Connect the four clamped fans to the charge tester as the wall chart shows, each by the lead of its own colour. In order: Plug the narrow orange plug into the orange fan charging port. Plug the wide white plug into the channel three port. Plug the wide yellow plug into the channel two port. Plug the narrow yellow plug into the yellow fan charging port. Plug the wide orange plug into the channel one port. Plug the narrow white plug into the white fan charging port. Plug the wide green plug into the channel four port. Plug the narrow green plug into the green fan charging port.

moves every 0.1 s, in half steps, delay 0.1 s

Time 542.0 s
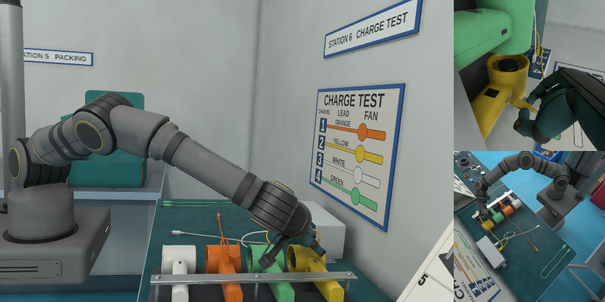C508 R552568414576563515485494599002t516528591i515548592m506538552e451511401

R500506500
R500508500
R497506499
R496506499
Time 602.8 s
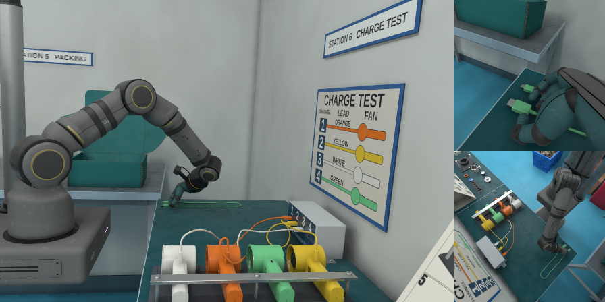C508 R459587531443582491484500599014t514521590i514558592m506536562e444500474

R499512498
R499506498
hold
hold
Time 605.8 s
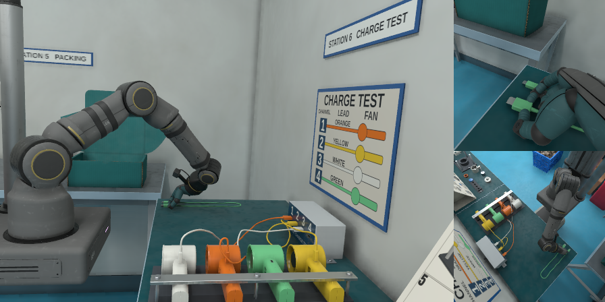C508 R459588531443582491484500599005t515526590i515551591m506537554e445500475

R501474497m500501501
R502474499m500500502
R500480500
hold
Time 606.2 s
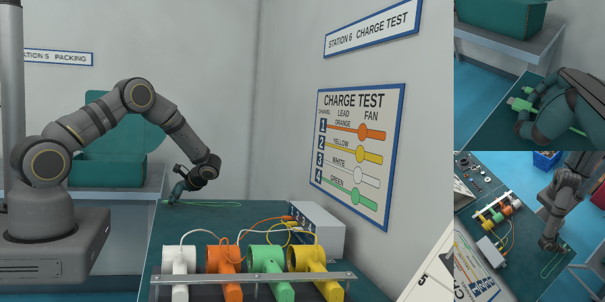C508 R459584531443582491484500599006t515526590i515551591m506537555e443498474

hold
R501498497
hold
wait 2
R499486498t500503499i500497499m500500501
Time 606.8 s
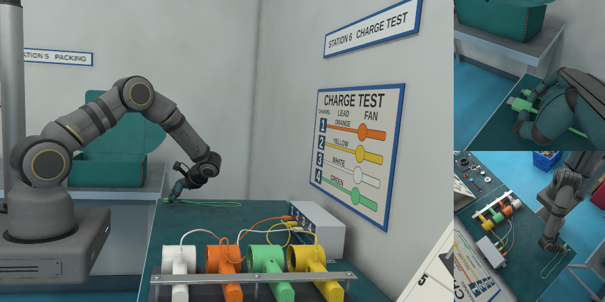C508 R459583531443582491484500599006t515526590i515551591m506537555e443497474

R499472498t501504498i501496498m500500499
R497452492505494496500
R495440485508486493500t501505498i501495498m500500498
R491444469516470486500
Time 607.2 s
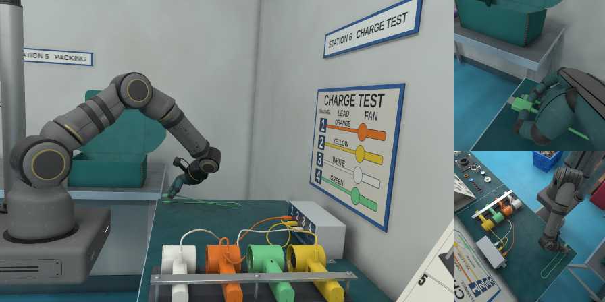C508 R459578531444582491482499598006t516526590i515551591m506537555e442495473

R490458453522454478500i501494498
R496472440522440473500t500507498i501493497m500500499
R506478432518430473500t500508497
R521480427512424473500t500509496i501492495
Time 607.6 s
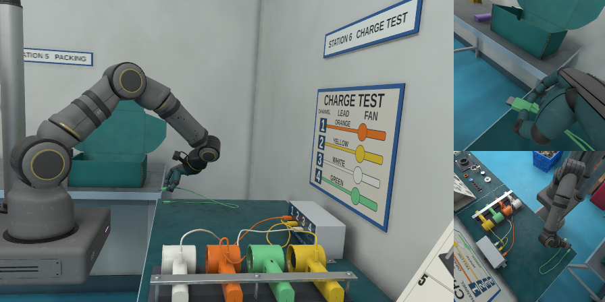C508 R458571522460591487453492588005t515526590i515550592m506537553e439489468

R537480424503420473500t501510496i502491495
R552480423497418473500t501511495i502490494
R562480421491418475500
R571480423486418477500
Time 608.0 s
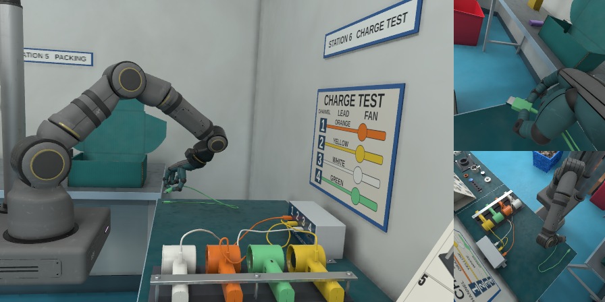C508 R466568510483595475419500559005t515526590i515550592m506537553e439490469

R577480423483418481500e504526530
R581482423481418481500e497530541
R585482422480418484500e485532554
R589484420478416484500e474538566
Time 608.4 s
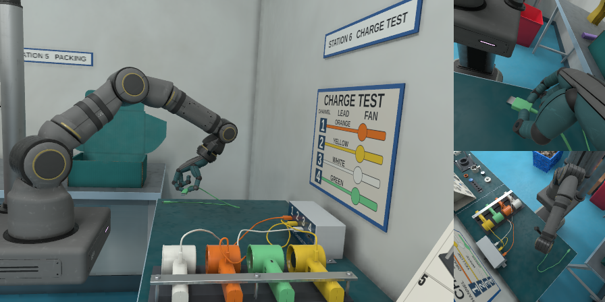C508 R478566498504594466403512523005t515526590i515550592m506537553e440493472

R591484420478414486500e465544576
R593484421476414487500e460550575
R596482422477414489500e458552569
R600484421477412489500e462550560
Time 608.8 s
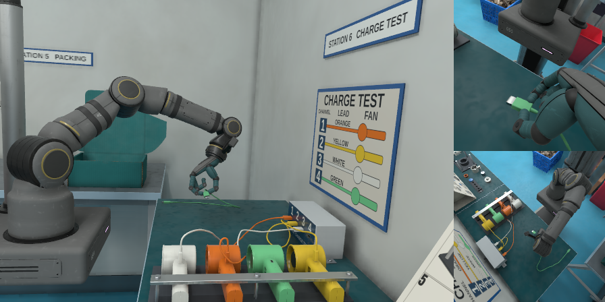C508 R495564484530588463407519470005t515526590i515550592m506537553e434501485

R603484420478412491500e465546550
R605484417478410493500e470540540
R606484416479410495500e475536532
R606486415480410496500e482536527
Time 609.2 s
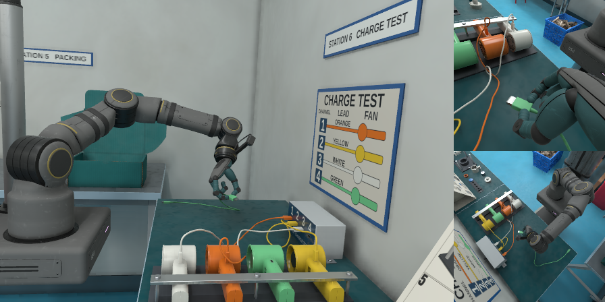C508 R513562471549583474433517428005t515526590i515550592m506537553e430508492

R608488416480410496500e492534520
R608488416480410498500e504530511
R608490416481412500500e519524500
R604496422483420500500e533518491
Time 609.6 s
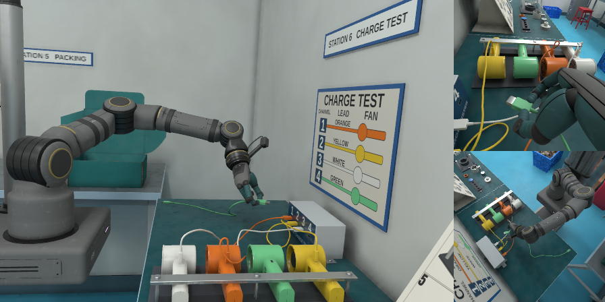C508 R528561461557582490470510405005t515526590i515550592m506537553e429512494

R594508429485430501500e543516483
R576532450489448500500e544532487
R557554468493466498500e539542491
R537568485
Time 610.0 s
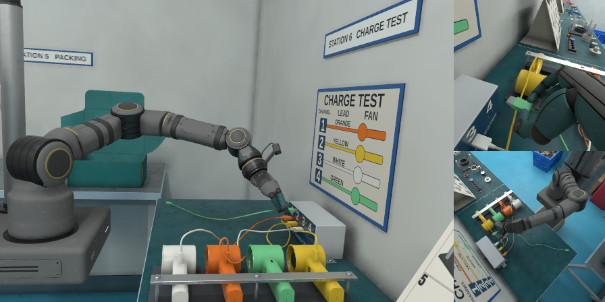C508 R544565451556583506507502400005t515526590i515550592m506537553e437517491

R523572494499492498500
R514566497
R508554499t500508496i502492496
R504538499t500505498i501495498m500501499
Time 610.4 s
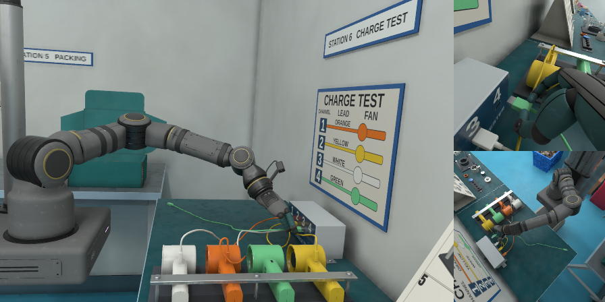C508 R547574450556582507511502401005t515526590i515550592m506537553e440522491

R502524499
R500512500
R500506500
hold
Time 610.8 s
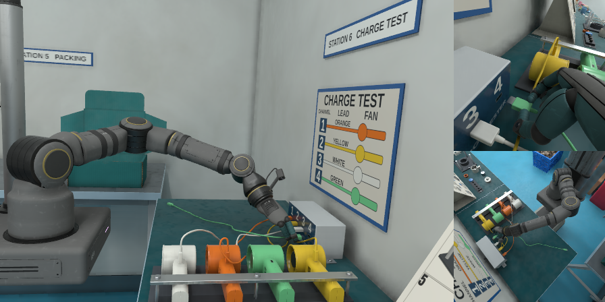C508 R547578450557582507511502401006t515526590i515550592m506538552e441525491

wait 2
R504498499499500503500
R506498500498500505500
R511496500496500508500
R512494504496500508500
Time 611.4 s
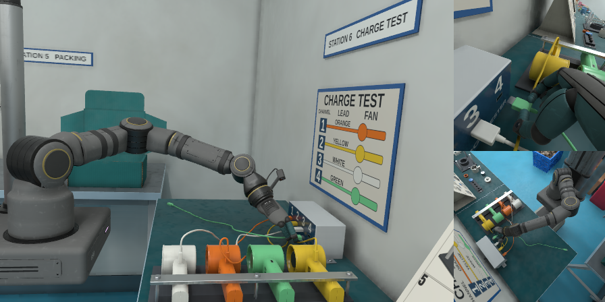C508 R547578450556583507511501401006t515526590i515550592m506538552e441525491

R513494502496500508500
R511496502
R511498500
R509498501
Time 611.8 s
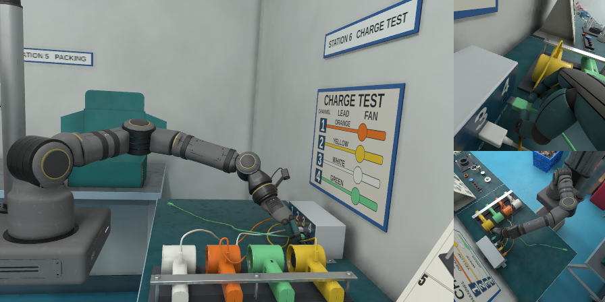C508 R549578451552585505511499401006t515526590i515550592m506538552e444526489

R511498500
R509500501
R509500501
R509500501t500506498i501493497m500500501
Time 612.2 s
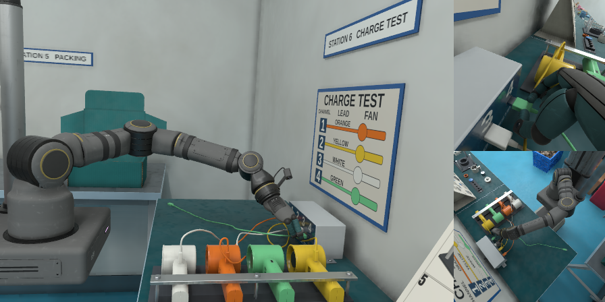C508 R550578451552585505511499401006t515526590i515550592m506538552e445527488

Rt500508497i501492496
Ri502491496
Rt501510496i502490495
Rt502511495i502489494
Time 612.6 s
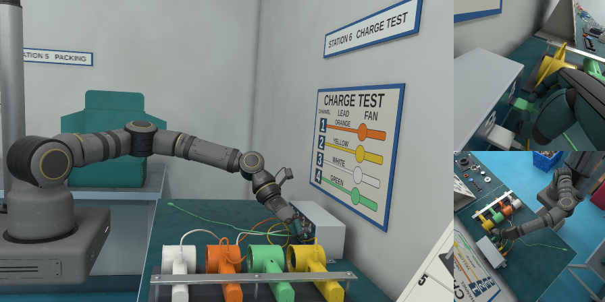C508 R551578451552585505511499401006t514526590i515550592m506538553e445527488

hold
hold
R506500500t503517491i504484490
R509498501t504521488i505480486
R511496500t504522487
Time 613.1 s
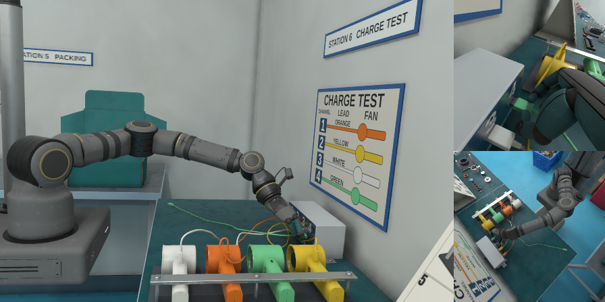C508 R551578451552585505511499401006t514526590i515550592m506538553e445527488

hold
R511500502
R511504502
R511508502
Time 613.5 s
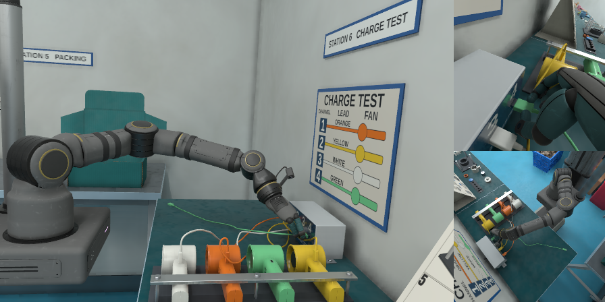C508 R552577451552585505510499401005t513527590i515551592m506538553e446527487

R512508504
R512506504
R512502504
R512498504i505478485
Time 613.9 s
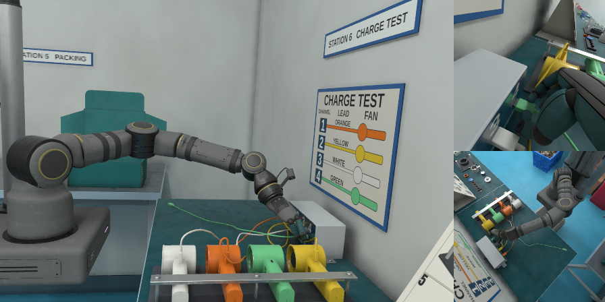C508 R552578451552585505510499401005t512527590i515551592m506538553e447528487

R513496506
R513494506
R513496506
R513500506
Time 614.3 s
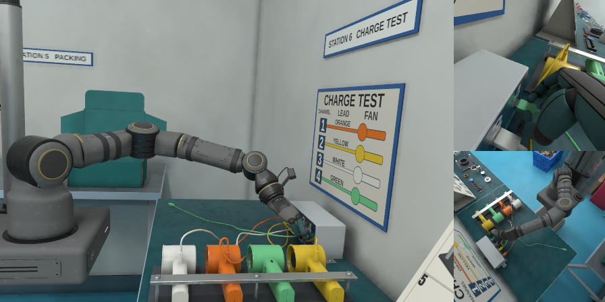C508 R553577452552585505510499401005t512527590i515551593m506538553e447528486

R513504506
R510506505
hold
hold
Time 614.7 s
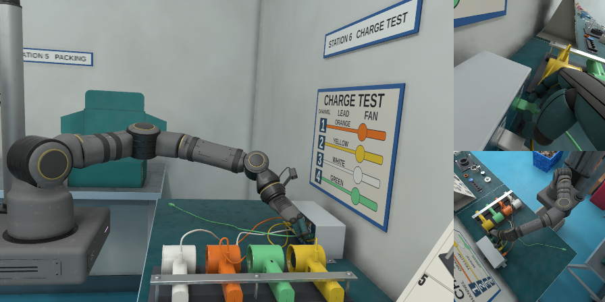C508 R554577452552585505510499401005t512527590i515551593m506538553e448528486

R508502506
hold
hold
R502502499500500500500
hold
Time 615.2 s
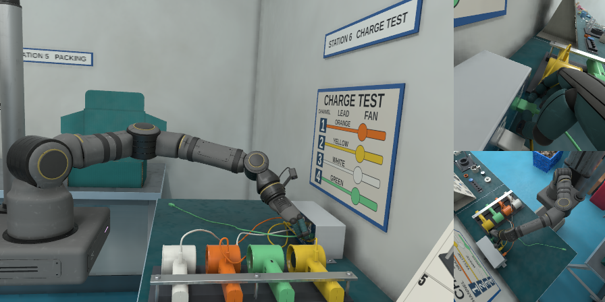C508 R554578452552585505510500401005t512527590i515551593m506538553e448528486

hold
hold
R502500499
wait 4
R501500497
hold
hold
hold
R502500499t505521488i505479485m500499500
R505502502t503512494i502488491m500499503
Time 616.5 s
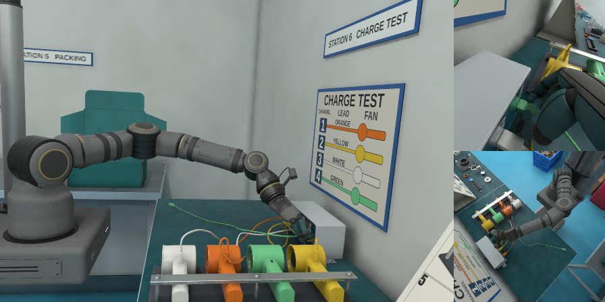C508 R553578452552585505510499401005t512527590i515551593m506538553e447528486

R508502504500498500500t502501499i500500497m500498506
Rt502496501i499505499m500500505
Rt503495501i500506499m499500505
Rt503494501m499500505
